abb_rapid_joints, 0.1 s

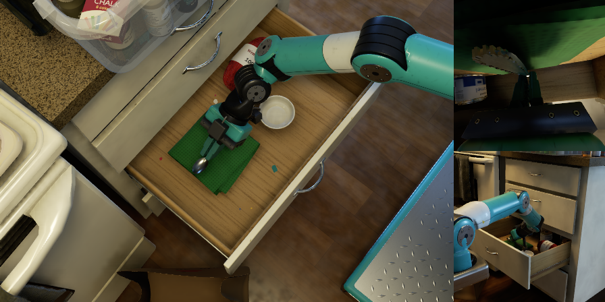R joints -18 81 58 -47 14 134, 756 275 46, 2 76 -65, -100 3 0, 5. Torso joints 314. Camera 457 502 1171, 23 -21 -95, -76 -65 -4
MoveAbsJ [-18.5,80.7,57.6,-47.0,13.8,133.5], vmax, fine, tool0;
g_MoveTo 4.9;
Set_torso [313.7];

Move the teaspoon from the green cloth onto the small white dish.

MoveAbsJ [-16.6,76.8,63.2,-48.5,14.5,131.2], vmax, fine, tool0;
g_MoveTo 0.0;
